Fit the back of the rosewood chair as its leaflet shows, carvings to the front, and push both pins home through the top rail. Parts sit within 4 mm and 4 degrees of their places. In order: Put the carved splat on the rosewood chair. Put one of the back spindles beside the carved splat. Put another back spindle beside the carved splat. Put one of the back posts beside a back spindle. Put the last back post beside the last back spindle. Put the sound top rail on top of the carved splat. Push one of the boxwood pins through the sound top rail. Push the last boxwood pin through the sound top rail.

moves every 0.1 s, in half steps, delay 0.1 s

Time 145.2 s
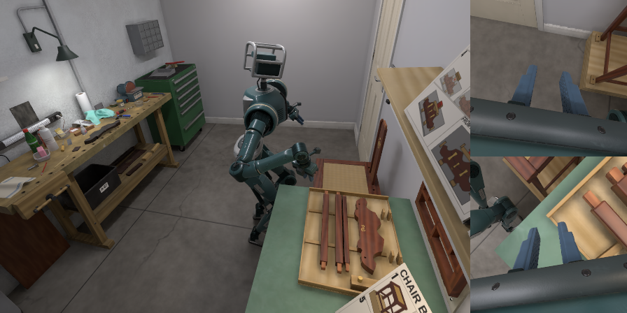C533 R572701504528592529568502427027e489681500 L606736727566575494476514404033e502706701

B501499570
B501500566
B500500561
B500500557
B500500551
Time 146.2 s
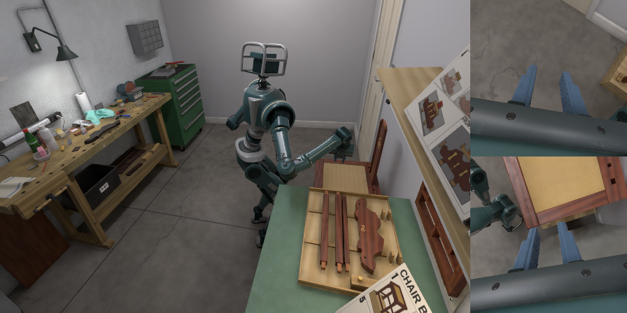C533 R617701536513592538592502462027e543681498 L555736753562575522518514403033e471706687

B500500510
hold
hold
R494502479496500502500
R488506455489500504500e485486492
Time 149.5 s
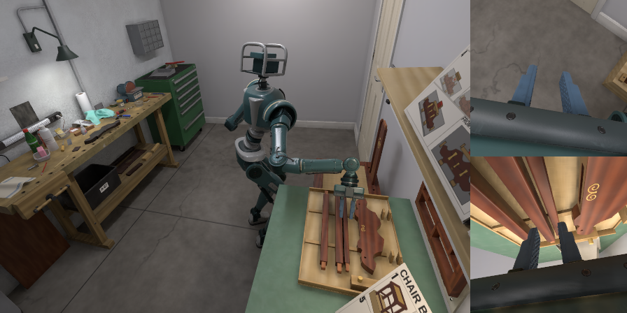C533 R592706439481579442595500469027e532670496 L551736754561575524521514403033e469706685

hold
R508512491
R513528482500498500500
R514538481
R512540484500498500500
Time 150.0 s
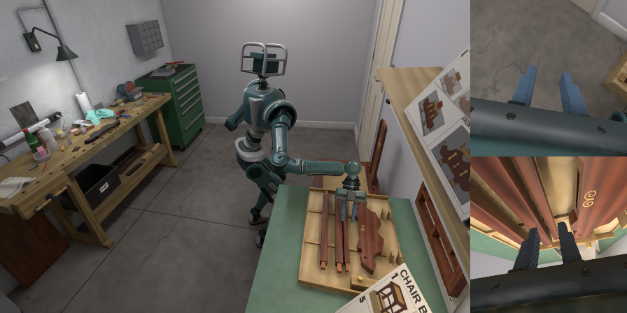C533 R594710437481579441595500469027e533670495 L551736754561575524521514403033e469706685

R506536490
R501528498
R492514503
R485504505
hold
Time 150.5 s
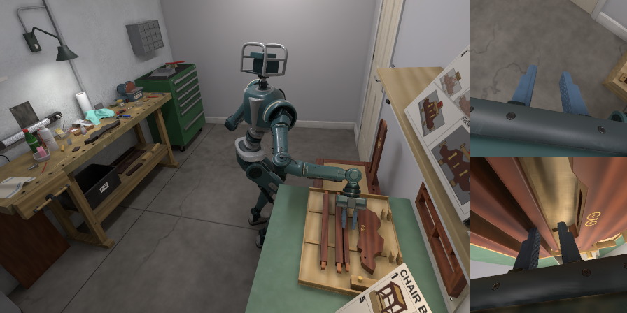C533 R595717435482579441595500470026e535670495 L551736754561575524521514403033e469706685

R494500500
R497508500
R499518502
R500522500
R500520500
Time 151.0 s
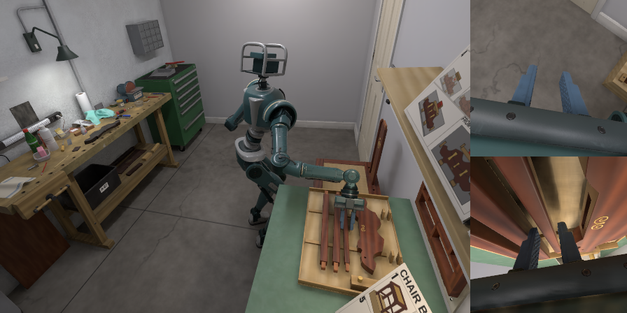C533 R594719436482579441595500470026e533671496 L551736754561575524521514403033e469706685

R500510500
hold
R500508500501500498474
hold
hold
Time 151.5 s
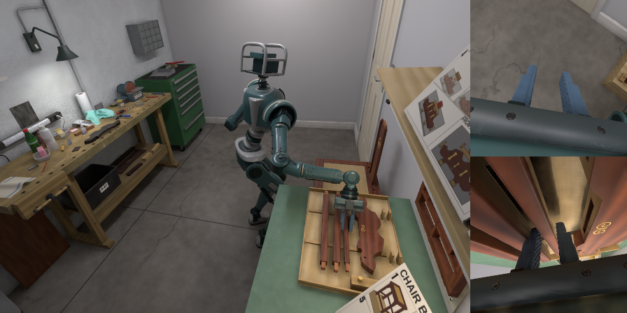C533 R593720436482579441595500470018e533671496 L551736755561575524521514403033e469706685

hold
hold
hold
R500486500
R503462503
R511434515502498491500
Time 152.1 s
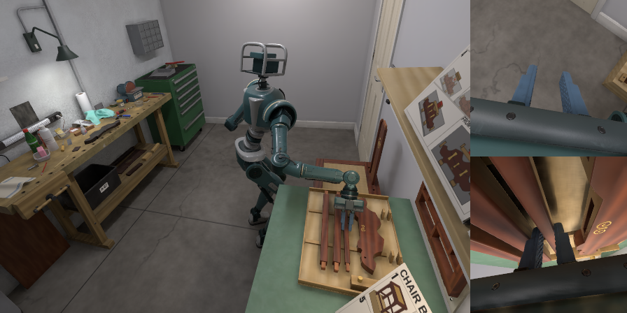C533 R593719436482579442595500470017e533671496 L551736754561575524521514403033e469706685

R519420530506496481500
R524426545510494474500
R529438558511492470500
R531446567511490467500
R532452570513490467500
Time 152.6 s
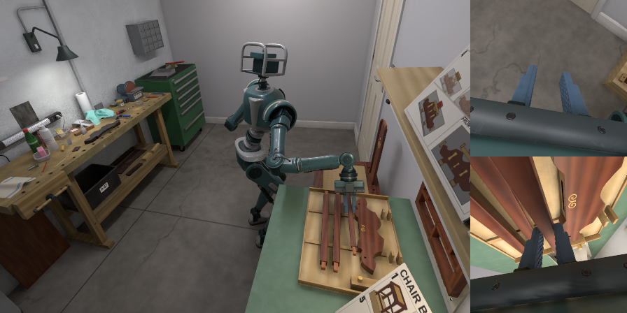C533 R599701445500584446595484474017e529673497 L551736754561575524521514403033e469706685

R530458572515490468500
R531462574516488469500
R531464580518486470500e502534515
R531468583519486472500
R531472586521486473500
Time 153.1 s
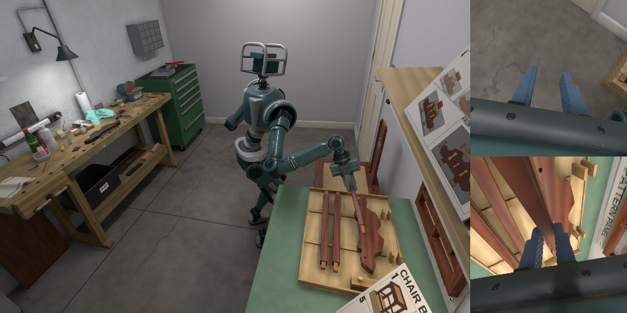C533 R607689465531586460589459480017e526681501 L551736754561575524521514403033e469706685

R530476590522484474500
R529480592522482474500
R529484594523482477500
R529488597526482480500
R530492603529480482500
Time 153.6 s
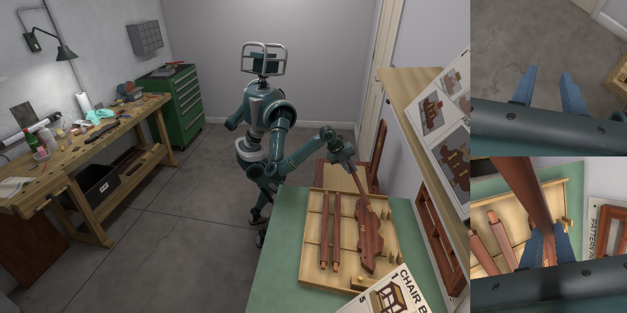C533 R614683489555582482580442483017e528689505 L551736754561575524521514403033e469706685

R530498606529480485500
R530504606530480489500
R531512604532480494500
R532518603532480496500
R534524601533482502500
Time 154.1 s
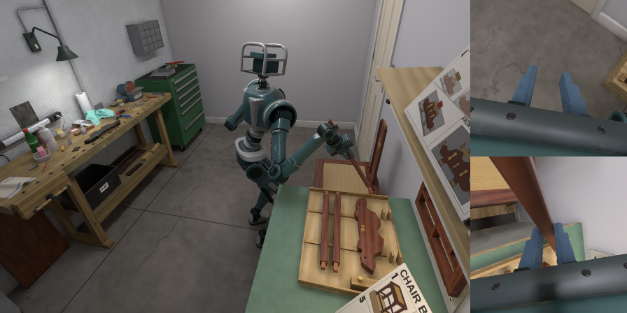C533 R622683517565575514576438481017e533695508 L551736754561575524521514403033e469706685

R535530594534484506500
R537536585535486512500
R539538577532488515500
R541542568530492521500
R544544559527494524500
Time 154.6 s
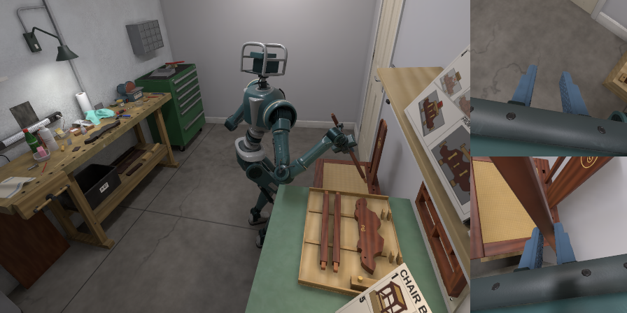C533 R632691541555570545583450475017e540697508 L551736754561575524521514403033e469706685

R547546549526496525500
R552546540526496528500
R557548529523498528500
R564548521520498528500e575494512
R573550511522500527500e582502524
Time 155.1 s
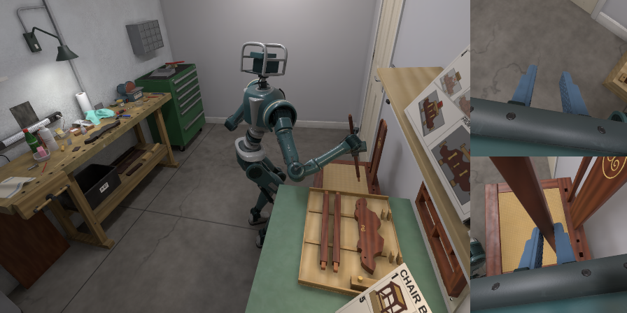C533 R645703554536568564593479471017e556693507 L551736754561575524521514403033e469706685

R577550501520500523500e585506534
R562540496515500516500
R544524496510502506500
R524514494504502501500
hold
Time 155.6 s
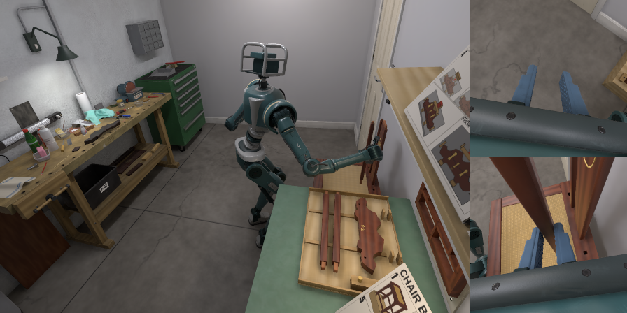C533 R662713554524562575595500470017e575694514 L551736754561575524521514403033e469706685

hold
hold
R519502493
R540506485
R562510477
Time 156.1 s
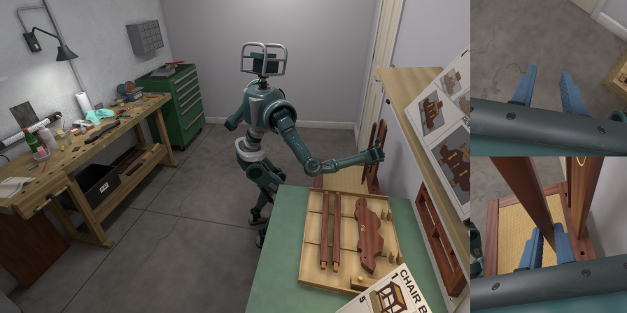C533 R664714553524562575595500469017e577694515 L551736754561575524521514403033e469706685

R572514472498500499500
R557520478
R530526487497500500500
R510520495
R503506500
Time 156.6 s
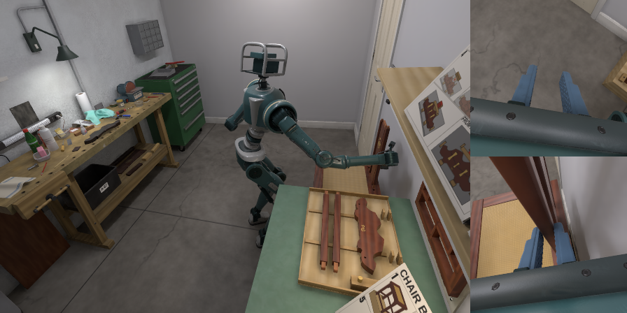C533 R678719548524562575595500470017e592689523 L551736754561575524521514403033e469706685

R500500500
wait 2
R501502498
R501506498
R503508500
R500510500
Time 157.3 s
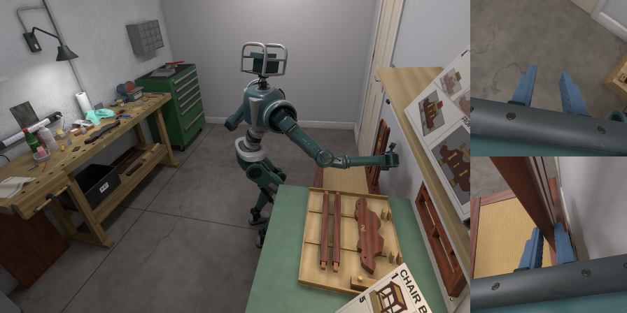C533 R679720547524562574595500470017e592689523 L551736754561575524521514403033e469706685

R500512500
R500512500
R500512500
R500510500
R500512500
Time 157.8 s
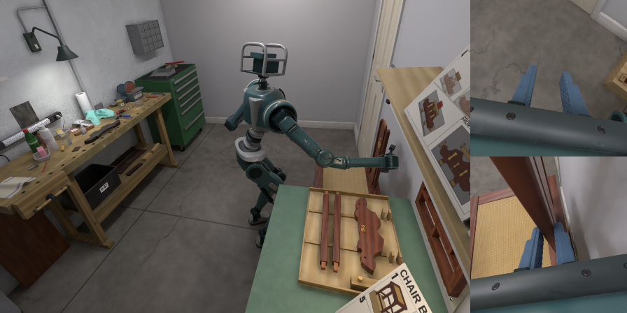C533 R679723547524562575595500469017e593689524 L551736754561575524521514403033e469706685

R500512500
R500510500
R500510500
R500510500
R500512500
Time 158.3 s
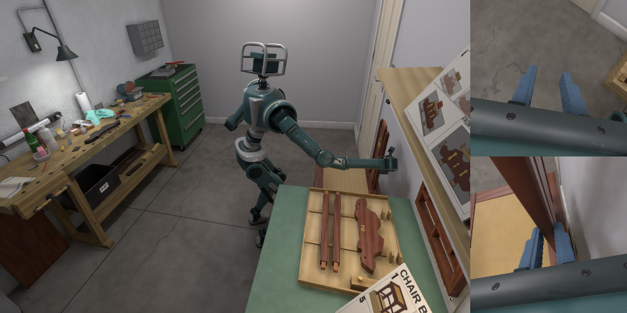C533 R679727547524562574595500469017e593690525 L551736754561575524521514403033e469706685

R500512500
R500510500
R500510500
R500512500
R500518500
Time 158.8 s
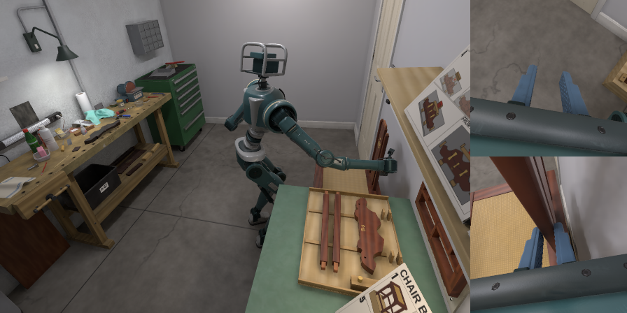C533 R679729547524562575595500469017e593690525 L551736754561575524521514403033e469706685

R500522500
R502502501
hold
hold
hold
